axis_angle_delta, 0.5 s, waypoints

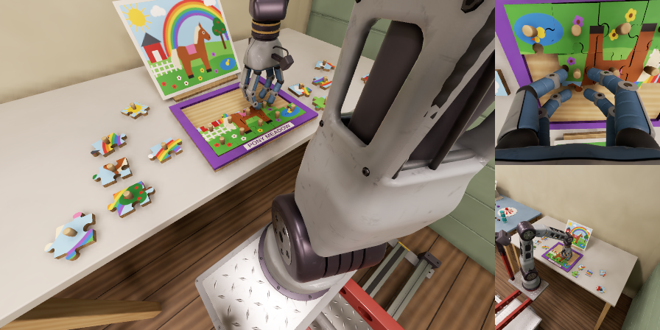R 652 -156 38, 0 1 -100, 2 100 1, 29, tips 18 -22 147, 18 23 147, -18 17 147, -18 -18 146. Base. Camera 302 146 328, 49 -36 -79, -59 -81 0

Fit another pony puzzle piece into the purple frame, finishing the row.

position: -2.8 -6.3 3.2; rotation: 0.00 -0.01 -1.00 25.1; gripper: 2.0; thumb: 0.0 0.4 0.0; index: 0.0 -0.5 0.0; middle: 0.0 0.1 0.0; ring: 0.0 0.0 0.0
base: 0.0 0.1 0.0
